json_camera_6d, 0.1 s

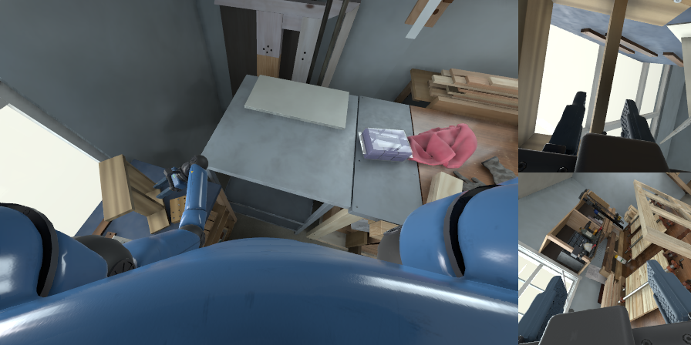R 754 -58 113, 100 5 -1, -4 96 27, 94. L -443 83 767, -83 55 10, 47 78 -41, 42. Base. Head -2 62. Camera 1742, 0 -47 -88
{"right": {"position": [0.754, -0.058, 0.113], "rotation": [-0.026, 0.267, -0.963, -0.040, 0.963, 0.268], "gripper": 0.094}, "left": {"position": [-0.443, 0.083, 0.767], "rotation": [0.302, 0.296, 0.906, 0.469, 0.782, -0.411], "gripper": 0.042}, "base": [0.000, 0.000, 0.000], "head": [-0.040, 1.082]}

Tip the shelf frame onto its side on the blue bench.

{"right": {"position": [0.754, -0.058, 0.112], "rotation": [-0.026, 0.267, -0.963, -0.040, 0.963, 0.268], "gripper": 0.094}, "left": {"position": [-0.460, 0.096, 0.769], "rotation": [0.303, 0.306, 0.903, 0.461, 0.782, -0.420], "gripper": 0.042}, "base": [0.000, 0.000, 0.000], "head": [-0.039, 1.082]}
